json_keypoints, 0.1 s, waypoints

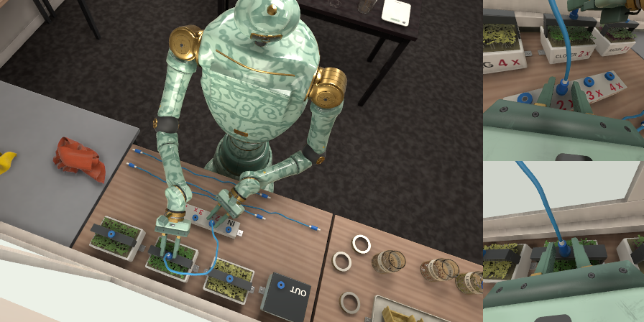R 656 -78 139, 86 16 -49, 18 -98 1, 32. L 483 16 73, 77 -41 -49, -47 -88 0, 32. Base. Camera 747 139 1226, -43 -8 -90, -34 94 7
{"right": {"points": [553.2, -97.2, 197.7, 651.3, -52.6, 138.8, 660.9, -103.9, 139.2]}, "left": {"points": [391.1, 64.7, 132.0, 471.2, -7.1, 72.9, 495.7, 39.0, 73.0]}, "base": [0.0, 0.0, 0.000]}

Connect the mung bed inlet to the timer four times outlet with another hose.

{"right": {"points": [543.5, -98.6, 202.0, 640.9, -54.4, 141.7, 650.6, -105.7, 142.4]}, "left": {"points": [382.1, 69.4, 135.6, 462.4, -2.3, 76.5, 486.8, 43.9, 76.6]}, "base": [-0.4, 0.0, 0.000]}
